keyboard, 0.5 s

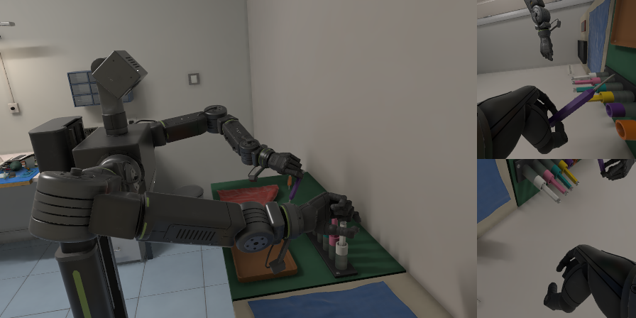R 201 322 530, 91 4 -42, 42 -2 91, 13, tips 14 22 91, 14 57 92, 6 37 63, -8 34 55, -18 33 50. L 168 386 918, 87 47 -15, -6 40 91, 5, tips 14 -25 90, 15 -49 91, 5 -38 52, -9 -35 47, -18 -35 43. Base. Camera 564, -2 32 95, 100 7 0

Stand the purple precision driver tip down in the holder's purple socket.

R> x1 L> d20 r24 s23 i9 e20 l21 x5
